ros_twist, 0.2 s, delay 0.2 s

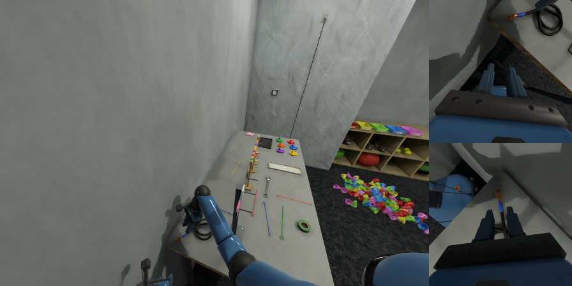R 567 19 66, -11 42 -90, 94 33 4, 28. L 372 114 78, 53 -18 -83, -12 -98 14, 28. Base. Camera 119 -21 814, 84 -20 -50, -23 -97 0

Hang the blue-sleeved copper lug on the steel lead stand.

right_twist: {linear: {x: -0.012, y: 0.036, z: -0.079}, angular: {x: 0.00, y: 0.00, z: 0.00}}
right_gripper: {position: 0.028}
left_twist: {linear: {x: 0.000, y: 0.000, z: 0.000}, angular: {x: 0.00, y: 0.00, z: 0.00}}
left_gripper: {position: 0.028}
cmd_vel: {linear: {x: 0.000, y: 0.000}, angular: {z: 0.00}}
